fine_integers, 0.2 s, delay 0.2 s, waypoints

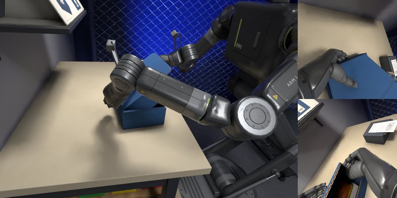R 478 -104 929, 83 42 -37, 37 -90 -22, 5, tips 17 35 124, 22 55 125, 3 55 125, -12 53 122, -28 52 109. L 555 42 910, -47 -75 -47, -80 14 58, 92, tips 16 7 124, 22 -100 125, 4 -101 125, -12 -100 122, -28 -98 106. Base. Camera 601 644 1234, -20 -84 -50, -98 18 8
47795,-10444,92904,-23027,-2763,-14760,526,1661,3494,12413,2203,5526,12500,269,5514,12532,-1194,5310,12171,-2776,5151,10929,55531,4248,90973,15685,-13410,1759,9224,1550,694,12447,2151,-9992,12515,441,-10067,12548,-1223,-10030,12167,-2752,-9804,10558,0,0,0

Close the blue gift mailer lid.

44676,-11966,94822,-23041,-2760,-14739,2053,1536,2923,12438,2203,6426,12500,368,6442,12493,-1217,6739,12116,-2838,6671,10936,55112,4560,90941,15932,-13205,2004,8931,1305,479,12495,2146,-9990,12516,350,-9993,12458,-1219,-10047,12165,-2813,-10053,10423,72,6,0
